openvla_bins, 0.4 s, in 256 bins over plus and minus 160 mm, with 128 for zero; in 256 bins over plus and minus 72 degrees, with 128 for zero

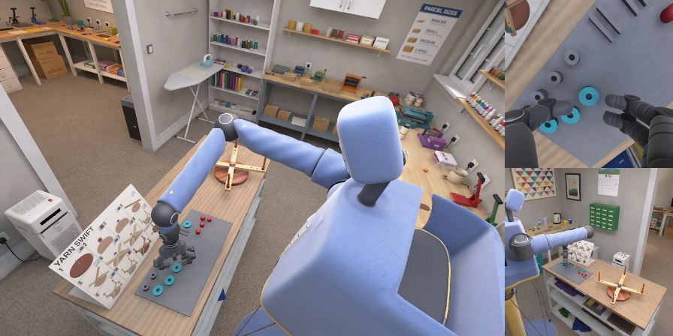R -343 432 1032, -12 75 65, 92 -16 36, 47, tips 0 -36 159, 15 34 160, -15 34 160. Base. Camera 1093, 13 -75 -65

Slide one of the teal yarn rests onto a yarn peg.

127 132 131 128 128 128 78 128 128 128 128 128 128 128 128 128 128 128 128
